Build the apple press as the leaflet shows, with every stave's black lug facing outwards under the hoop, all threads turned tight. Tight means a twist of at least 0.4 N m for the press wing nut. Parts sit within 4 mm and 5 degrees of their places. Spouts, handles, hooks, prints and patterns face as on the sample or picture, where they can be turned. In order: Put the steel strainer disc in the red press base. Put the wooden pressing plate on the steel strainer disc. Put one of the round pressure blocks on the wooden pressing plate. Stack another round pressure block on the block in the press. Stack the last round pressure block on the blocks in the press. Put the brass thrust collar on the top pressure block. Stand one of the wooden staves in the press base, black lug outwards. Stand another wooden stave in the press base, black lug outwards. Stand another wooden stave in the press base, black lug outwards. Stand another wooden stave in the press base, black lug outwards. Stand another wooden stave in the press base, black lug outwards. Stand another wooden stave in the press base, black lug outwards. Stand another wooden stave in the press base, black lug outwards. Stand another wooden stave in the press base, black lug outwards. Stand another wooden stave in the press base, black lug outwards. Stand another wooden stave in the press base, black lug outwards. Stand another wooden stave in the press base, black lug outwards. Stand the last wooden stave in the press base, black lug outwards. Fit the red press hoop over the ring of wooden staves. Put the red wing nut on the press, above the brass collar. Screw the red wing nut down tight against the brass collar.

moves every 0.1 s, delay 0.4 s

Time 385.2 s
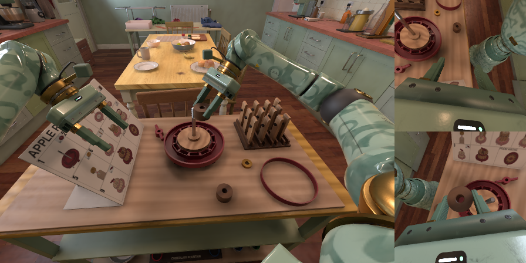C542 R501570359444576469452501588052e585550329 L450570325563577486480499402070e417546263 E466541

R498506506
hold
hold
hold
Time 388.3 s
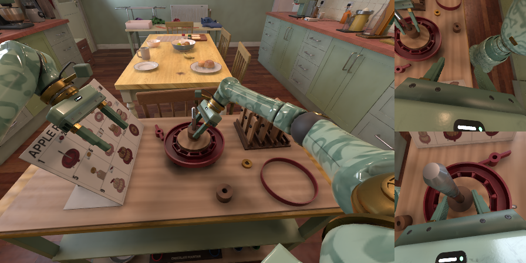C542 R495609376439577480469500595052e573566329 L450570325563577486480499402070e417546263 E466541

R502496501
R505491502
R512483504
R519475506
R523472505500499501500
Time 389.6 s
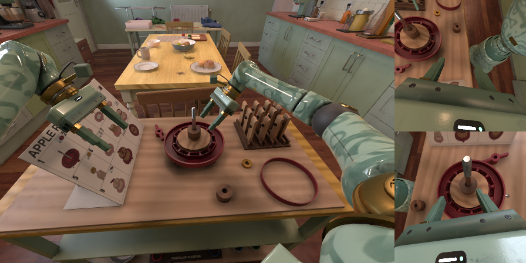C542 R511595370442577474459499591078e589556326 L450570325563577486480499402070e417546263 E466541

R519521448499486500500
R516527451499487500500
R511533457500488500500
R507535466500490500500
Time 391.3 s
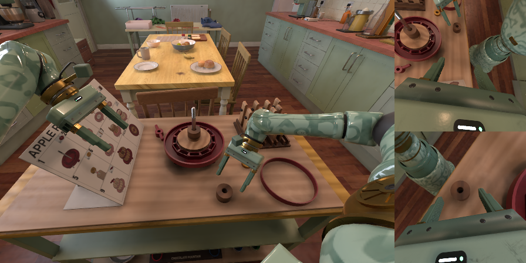C542 R527620324458577452425500566082e607553313 L450570325563577486480499402070e417546263 E466541

R498506495
hold
hold
R500499500500500500460
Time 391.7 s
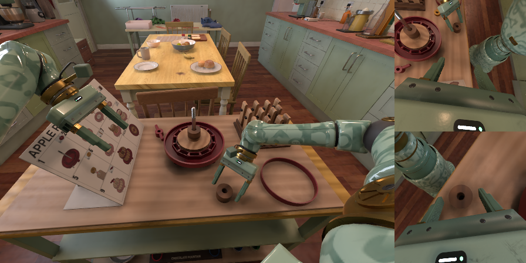C542 R523628319458577452425500566082e604559313 L450570325563577486480499402070e417546263 E466541

R500499500500500500460
R500499500500500500460
R500500500500500500490
R500499500500500500490
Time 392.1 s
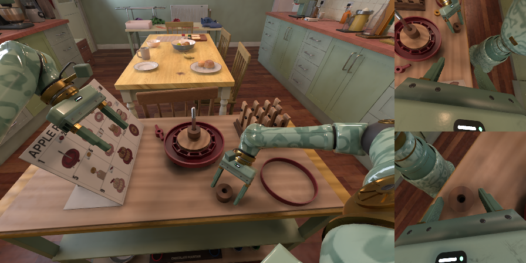C542 R522629318458577452425500566082e604559313 L450570325563577486480499402070e417546263 E466541

R500494499500500500490
R500486500
R499473502500501500500
R497462505500502500500
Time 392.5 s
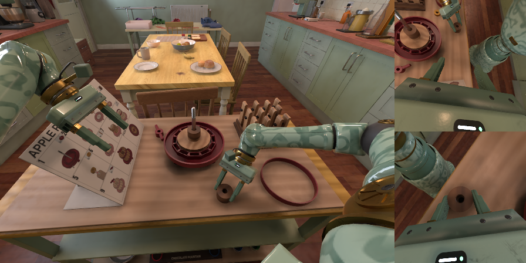C542 R522629318458577452425500566052e604559313 L450570325563577486480499402070e417546263 E466541

R495455510500503500500
R493451515500504500500
R490450520499506500500
R488453524499507500500
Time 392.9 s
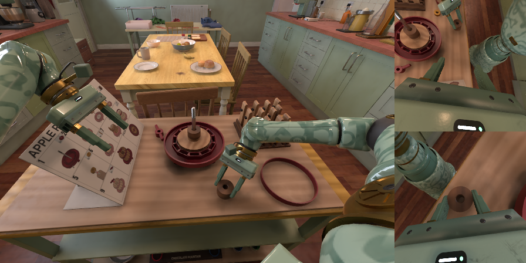C542 R522621319457577453426500567052e606556313 L450570325563577486480499402070e417546263 E466541

R485456529500508501500
R484459531500508501500e486500513
R483460534500509500500e482499516
R482464536500509500500e477502518
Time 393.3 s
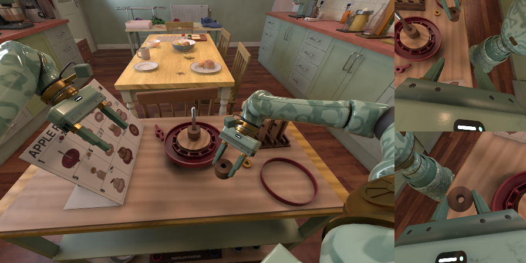C542 R518598328454577456432501573052e605550315 L450570325563577486480499402070e417546263 E466541

R481466538500509501500
R481469540500509501500
R480472542500510500500
R479476543500511500500
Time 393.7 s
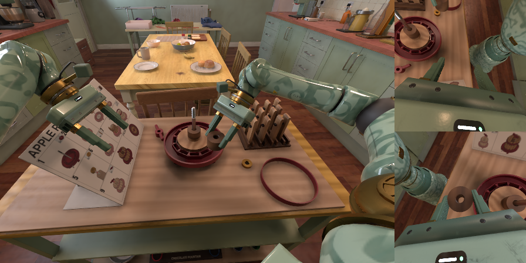C542 R511581343448577463442500581052e598550322 L450570325563577486480499402070e417546263 E466541

R478483545501513500500
R479490544501513500500
R485501533501510500500
R491510520501507500500
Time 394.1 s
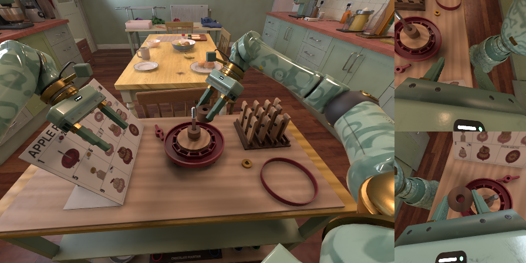C542 R503569360443576470454501589052e584550330 L450570325563577486480499402070e417546263 E466541

R496510510
R499506503
hold
hold
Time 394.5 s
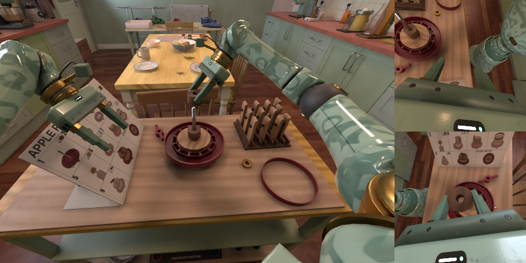C542 R496568374440577478466500594052e574549334 L450570325563577486480499402070e417546263 E466541

hold
R500504499
R499509500501500500500
R499511500
R500512500501500500500
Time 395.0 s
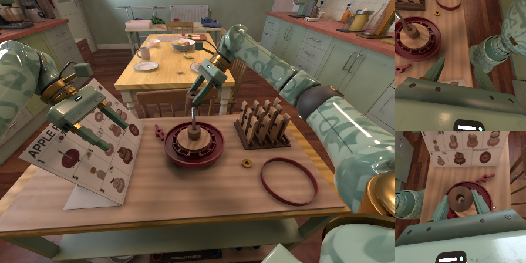C542 R496570376439577480468500595052e573550334 L450570325563577486480499402070e417546263 E466541

R500512499
R500513499
R500519499
R501526500
